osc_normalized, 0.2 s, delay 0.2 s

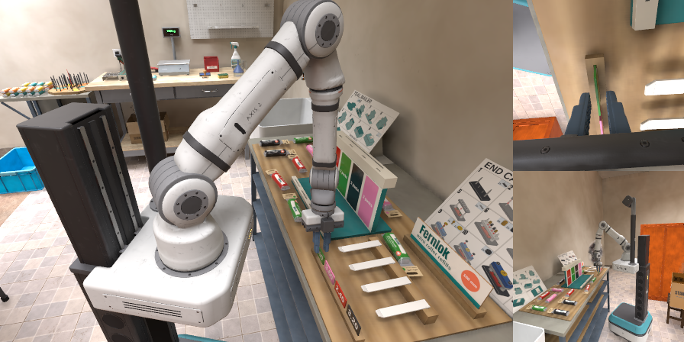R 370 195 873, 7 -19 -98, 94 34 0, 19. Base. Camera 289 -429 1491, -15 85 -51, 98 18 -1

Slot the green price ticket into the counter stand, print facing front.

[0.002, 0.002, -0.012, 0.000, 0.000, 0.000, 0.66, 0.000, 0.000, 0.000]
